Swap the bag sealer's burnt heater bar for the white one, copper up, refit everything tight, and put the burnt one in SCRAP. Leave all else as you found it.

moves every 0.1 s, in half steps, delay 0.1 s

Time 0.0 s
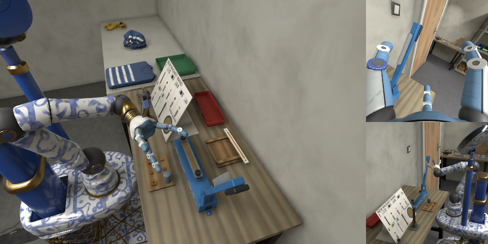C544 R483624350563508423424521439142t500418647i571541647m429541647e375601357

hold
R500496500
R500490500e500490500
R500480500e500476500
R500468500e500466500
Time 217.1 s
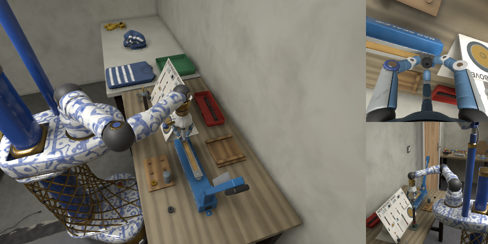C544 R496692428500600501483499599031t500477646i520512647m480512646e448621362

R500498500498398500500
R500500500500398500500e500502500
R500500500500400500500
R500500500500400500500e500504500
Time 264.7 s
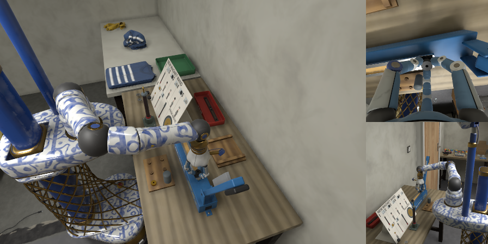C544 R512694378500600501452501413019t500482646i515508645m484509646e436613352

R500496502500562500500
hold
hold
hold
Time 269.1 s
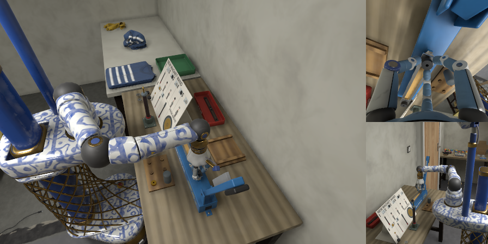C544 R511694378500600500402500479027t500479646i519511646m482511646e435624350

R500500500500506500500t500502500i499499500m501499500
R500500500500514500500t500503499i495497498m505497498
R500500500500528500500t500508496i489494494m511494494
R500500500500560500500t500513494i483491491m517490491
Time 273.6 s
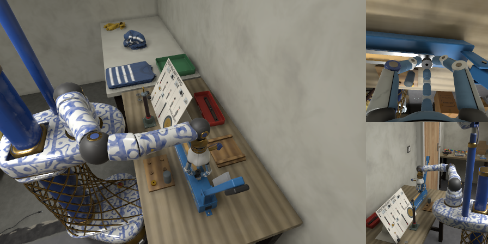C544 R512693378501600500497500400026t500479646i519510646m482510646e435620350

R500500500500394500500i502501500
R500500500500394502500m498501500
R500498500500394502500t500499501
R500498500500394500500
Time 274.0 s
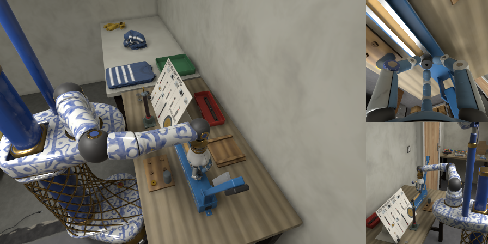C544 R512693378500600501571500429030t500477646i520511646m480511646e435618351

R500500500500394500500
R500500500498394500500
R500500502498394500500
R500500502500394500500
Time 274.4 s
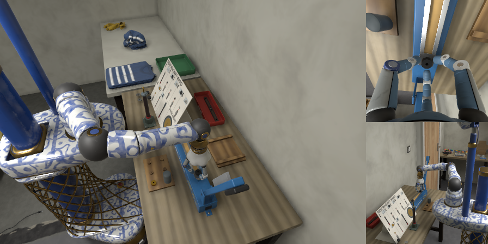C544 R512693378500600501600500493031t500476647i521512646m479512646e436616351

R500500500500394500500
R500498498500394500500
R500498500500394500500
R500500500498394500500
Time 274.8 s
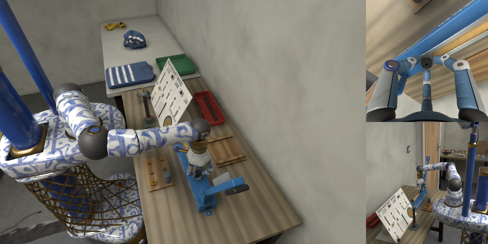C544 R512693378500600501566499575031t500476647i521512646m479512646e436615351

R500500500498394500500
R500500500500394500500
R498500500500394500500
R498500500498394500500
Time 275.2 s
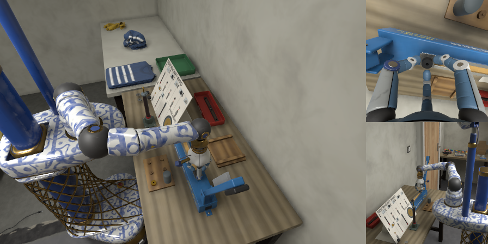C544 R512693378500600501491499600031t500476647i521512646m479512646e436614352

R500500500498394500500
R500500500500394500500
R500502500500394500500
R500502500500394500500
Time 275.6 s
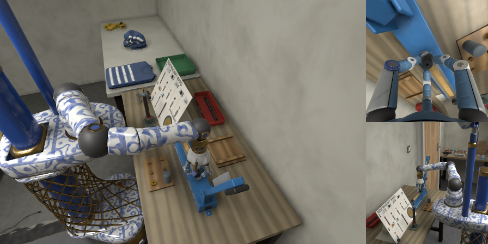C544 R511693378500600500421500562031t500476647i521512646m479512646e436614352

R500502500500394500500
R500502500498402500500
R500500500498440500500
R500500500500480500500
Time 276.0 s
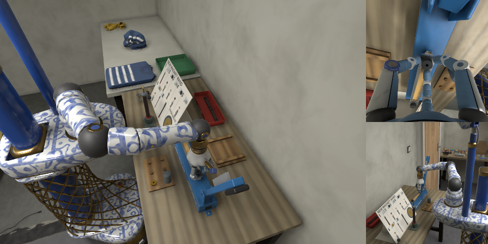C544 R511694378500600500401500487031t500476647i521512646m479512646e436614352

hold
hold
R500498500500500500500
hold
hold
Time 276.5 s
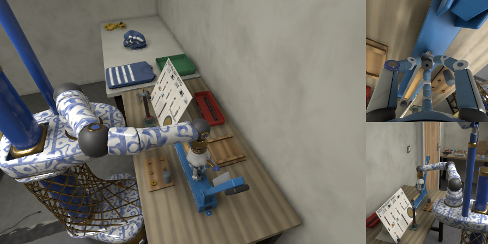C544 R511694378500600500402500478031t500476647i521512646m479512646e436614352

Rt500504500i499499501m502499501
R500500500500502500500t500506500i497498501m503498501
R500500500500504500500i496498500m504498500
R500500502500506500500t500503500i495498500m505497500
R500500500500514500500t500504498i496498498m504498498
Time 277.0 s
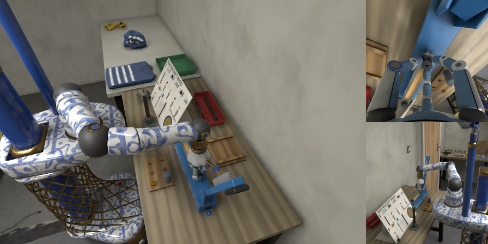C544 R512694378500600500402500480025t500481647i519510647m482510647e436614352

R500500500500528500500t500508496i490495495m510495495
R500500500500560500500t500513493i485491491m515491491e500494502
R500500500500590500500t500509496i489495495m510493495
R498498500502602500500t500509496i489494494m510493494e500490502
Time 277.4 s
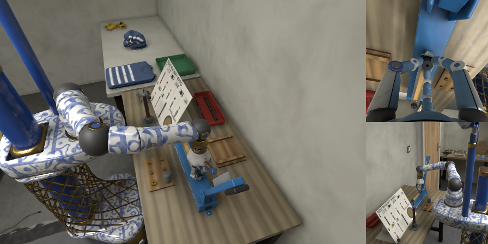C544 R512694378500600500400500506020t500483646i516509646m485510646e437613352

R498498500502606500500t500510495i487493493m512492493
R500498500500606500500t500512494i485492492m514491492e503492503
R500498500500606500500t500513494i485492492
R500498502500606500500e501488504
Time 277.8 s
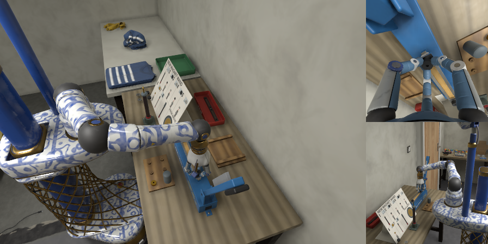C544 R512694378500600500434499576019t500483646i516509646m485509646e437610353

R500498502500606500500
R500498502500606500500e501484506
R500498502500606500500
R500498500502606500500e501484506
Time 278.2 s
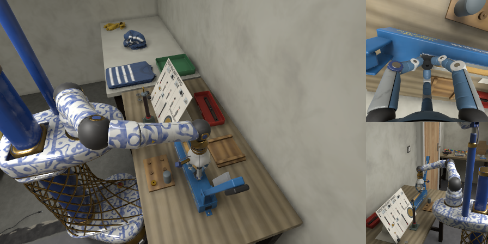C544 R512694378500600500510500599019t500483646i516508646m485509646e437607354

R500498502502606500500
R500498502500606500500e502482508
R500498502500606500500
R500498502502604500500e501486506
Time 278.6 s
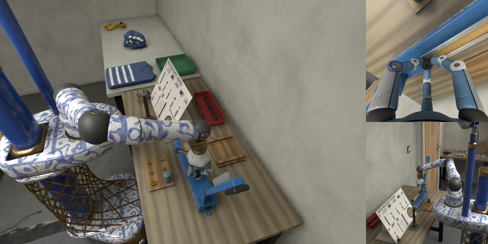C544 R511694377500600501579500561019t500483646i516508646m485509646e438603356

R500498502501604498500
R500498502500606500500e502482510
R500498502500606500500
R500498500502606500500m515490491
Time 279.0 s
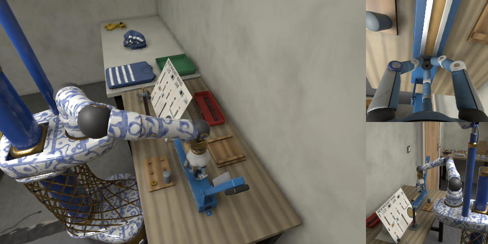C544 R511694378500600501599500485019t500483646i515508645m484509646e439599358

R500498500502606500500e505480513
R500498502500606500500
R500496502500606500500e506478517
R500498502500606498500
